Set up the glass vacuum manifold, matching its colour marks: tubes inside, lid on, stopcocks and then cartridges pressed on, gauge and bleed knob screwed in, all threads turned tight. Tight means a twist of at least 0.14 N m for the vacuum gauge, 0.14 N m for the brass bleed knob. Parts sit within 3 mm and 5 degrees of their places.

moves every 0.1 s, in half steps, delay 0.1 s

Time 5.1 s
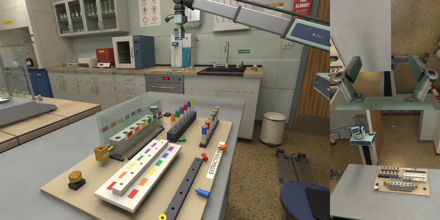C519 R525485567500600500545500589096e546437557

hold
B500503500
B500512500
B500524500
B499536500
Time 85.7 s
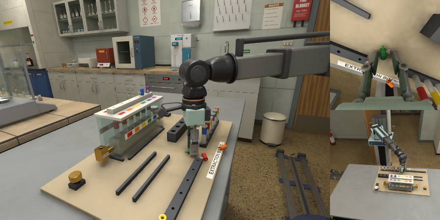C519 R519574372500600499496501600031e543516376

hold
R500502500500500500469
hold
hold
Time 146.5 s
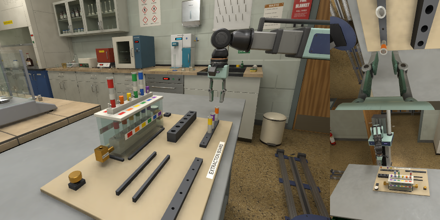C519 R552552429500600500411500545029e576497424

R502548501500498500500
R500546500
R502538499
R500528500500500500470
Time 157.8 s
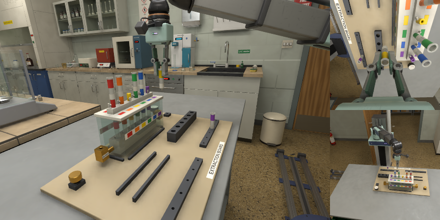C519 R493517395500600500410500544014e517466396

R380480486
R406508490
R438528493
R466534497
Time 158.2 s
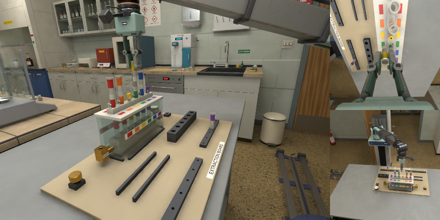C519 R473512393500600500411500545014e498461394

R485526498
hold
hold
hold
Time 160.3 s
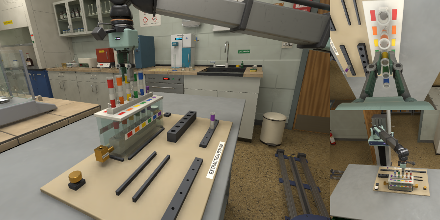C519 R469521392499600500411499545014e494469393

hold
hold
R500502500500500500511
hold
hold
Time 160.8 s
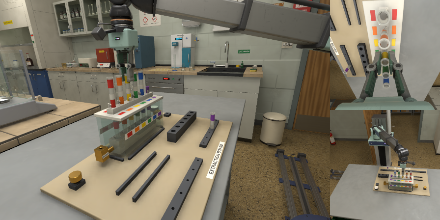C519 R469521392499600500411499545016e494469393

hold
R500498500
R500484500
R500464500
R500432500
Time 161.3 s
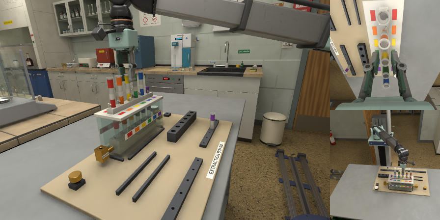C519 R469521392499600500411499545025e494469393

R502412501
R513416503
R531438506
R561480513
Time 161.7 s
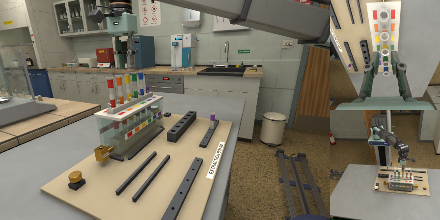C519 R469509392499600500411499545025e494459393

R590520522499500498504
R615552528
R628572530
R635582533
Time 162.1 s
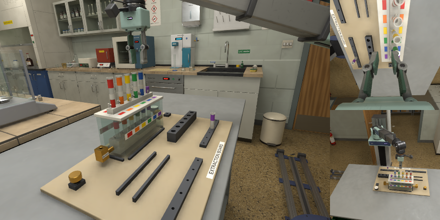C519 R481509395500600500411500545030e505459396

R639586532
R641588533
R641588533
R641588533
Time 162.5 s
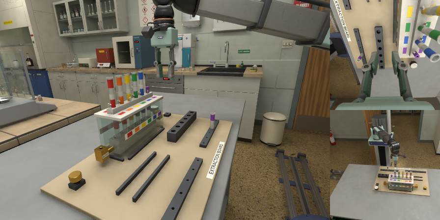C519 R502522400500600499411500545029e527471401

R639588534
R639586532502498499500
R637586532
R624586530
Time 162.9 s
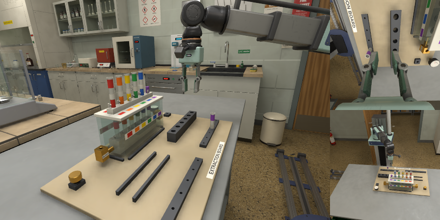C519 R524536405500600499410500545029e549483405

R604584524
R571572517499500498500
R540558510
R518550504
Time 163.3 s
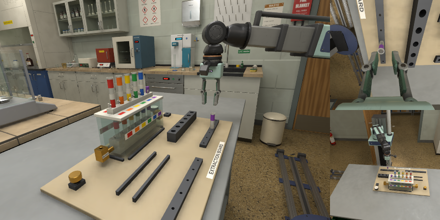C519 R541549410500600500410500544029e566495408

R506548500
R502546499
R500544500
R500538500
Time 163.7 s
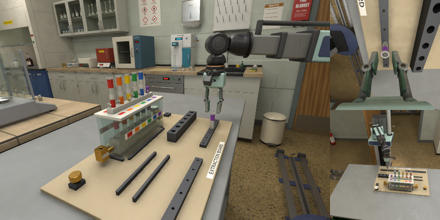C519 R543557410500600500410501544029e568501409

R500530500500500500470
hold
hold
hold
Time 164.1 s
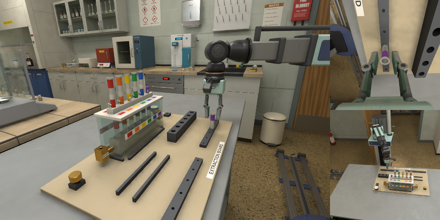C519 R543562410501600500410501544029e568506409

hold
hold
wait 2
R500484500
R496462501
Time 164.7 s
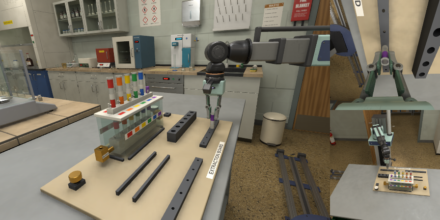C519 R543562410500600500410501544014e568506409

R480426503
R456398507
R424384510
R396382515
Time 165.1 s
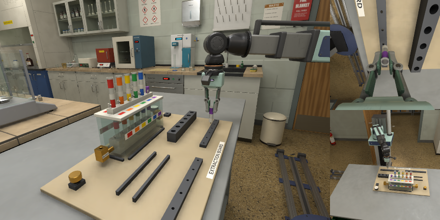C519 R541553411500600500410500544014e566498409

R376388516
R364396517
R356402517
R352408518
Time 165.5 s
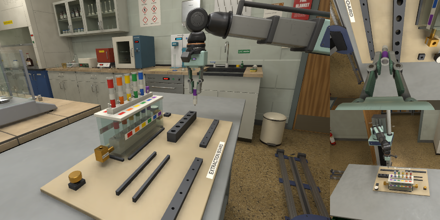C519 R524536413501600500410501544014e548483411

R348414519
R350420519500502500500
R358432519
R374448517
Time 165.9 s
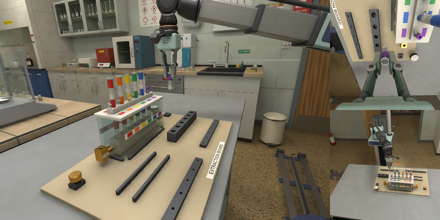C519 R500522416501600500410501544014e524470414

R406470512
R436490509
R466502505
hold
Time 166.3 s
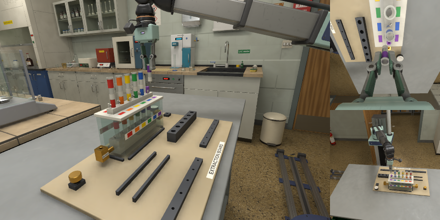C519 R484516418501600500411501545014e507464416

hold
hold
hold
R498504501
R498508501
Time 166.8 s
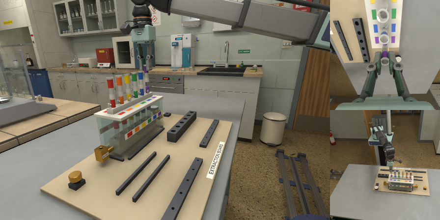C519 R482516418501600500411501545014e506465416

R498514501
R498518501
R500522500
R500524500
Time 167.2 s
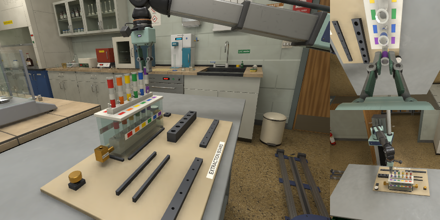C519 R481518418501600500411501545014e505466416

R500528500
R500534500
R498536501
R498534501
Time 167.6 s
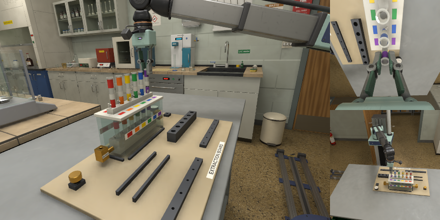C519 R482520418500600500411500545014e505468416

hold
hold
R498516501
R499508502
R499504502
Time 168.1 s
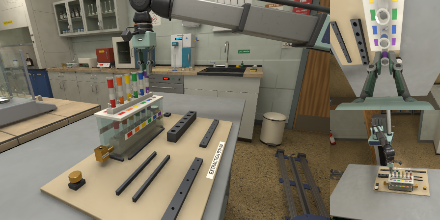C519 R482521418500600500411500545014e505469416

R499502502
hold
hold
R498502501502500499511
hold
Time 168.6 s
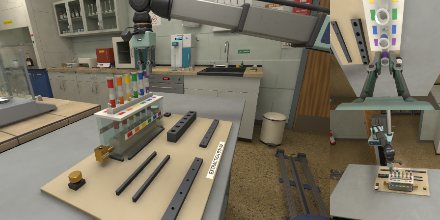C519 R482521418501600499411501545014e505469416

hold
hold
R502496499
R502482499
